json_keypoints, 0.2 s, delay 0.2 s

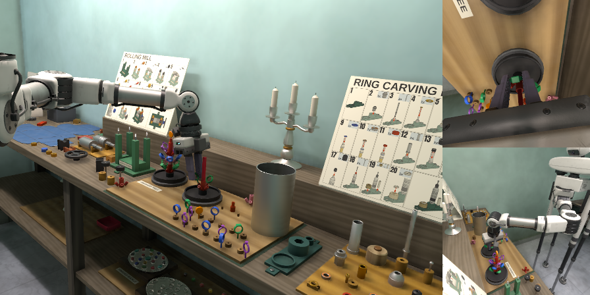R 797 -49 76, -1 -21 -98, 100 -8 1, 23. Camera -34 -705 461, 80 54 -27, 58 -81 7
{"arm": {"points": [798.3, -23.7, 193.4, 776.1, -47.0, 75.9, 818.5, -50.2, 76.2]}}

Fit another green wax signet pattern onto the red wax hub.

{"arm": {"points": [798.2, -23.9, 193.1, 773.0, -47.0, 75.5, 821.5, -50.4, 75.9]}}
